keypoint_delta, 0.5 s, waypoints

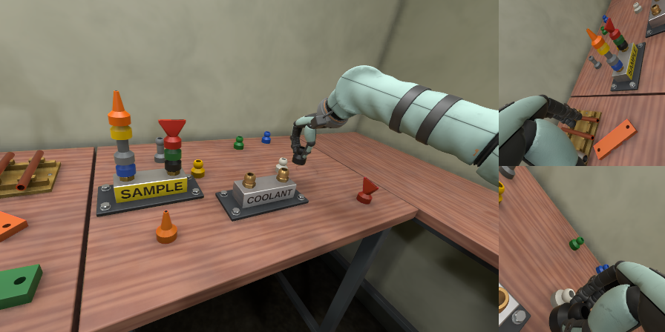R 154 207 515, 6 99 11, -45 -7 89, 15, tips 13 25 104, 18 51 105, 3 53 105. L -379 101 178, 0 100 0, -14 0 -99, 81, tips 13 10 103, 18 -89 104, 3 -90 105. Base. Camera 305, 6 45 89, 99 -13 0

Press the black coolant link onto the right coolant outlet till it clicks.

R459479440491500516499502487t502517494i499490496m500494498 L500500500 B500500500
